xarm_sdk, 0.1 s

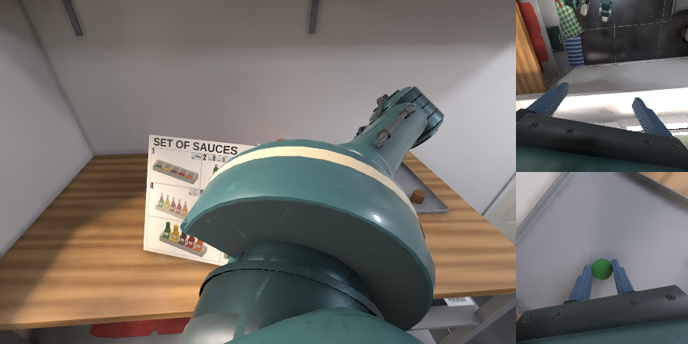R -150 -859 898, -18 -48 -86, -93 37 -1, 33. L 459 189 1254, 0 0 -100, 0 100 0, 110. Base. Head -76 36. Camera 51 -85 1398, 20 -78 -59, -97 -25 0
right.set_servo_cartesian([-149.8, -859.3, 897.8, -179.1, -30.6, -112.3])
right.set_gripper_position(257)
left.set_servo_cartesian([459.1, 188.8, 1253.7, -179.9, -0.1, 180.0])
left.set_gripper_position(850)
base.move(0.0, 0.0, 0.0)
head.move(-75.8, 36.2)

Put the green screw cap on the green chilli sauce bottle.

right.set_servo_cartesian([-149.9, -860.0, 897.9, -179.0, -30.6, -112.4])
right.set_gripper_position(181)
left.set_servo_cartesian([459.0, 188.7, 1254.0, -179.8, 0.0, 179.9])
